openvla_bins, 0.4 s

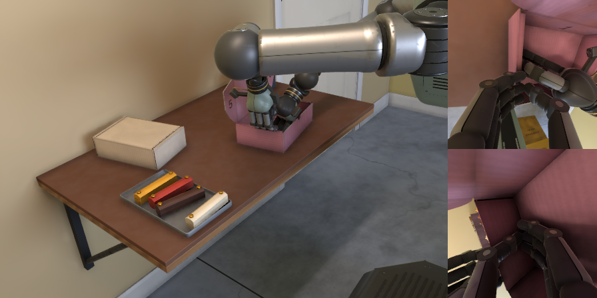R 127 -38 1402, -58 81 -8, 55 46 69, 0, tips 0 -8 144, 23 1 146, 0 7 147, -23 3 146. L 134 -75 1342, 26 65 71, 45 -73 51, 0, tips 0 11 145, 23 -3 145, 0 -3 145, -23 -2 145. Base. Camera 695, -8 -87 -49

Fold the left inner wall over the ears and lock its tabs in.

128 128 128 128 128 128 0 128 128 128 128 128 128 128 128 128 128 128 128 129 137 133 127 128 128 0 128 126 127 128 129 127 128 129 127 128 129 128 128 128 128
